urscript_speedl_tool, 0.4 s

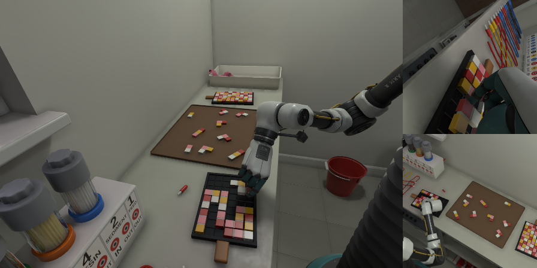R 111 479 451, -34 94 5, -19 -2 -98, 27, tips 15 17 124, 15 74 125, 7 45 63, -10 43 56, -22 42 51. Base. Camera 526, -4 53 85, 100 7 0

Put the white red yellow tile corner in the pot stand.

speedl(in_tool([0.001, 0.002, 0.005, 0.01, 0.01, -0.02]), a=5)
rq_move(224)
set_thumb([0.000, 0.000, 0.000])
set_index([0.000, 0.000, 0.000])
set_middle([0.000, 0.000, 0.000])
set_ring([0.000, 0.000, 0.000])
set_little([0.000, 0.000, 0.000])
set_base([0.000, 0.000, 0.000])
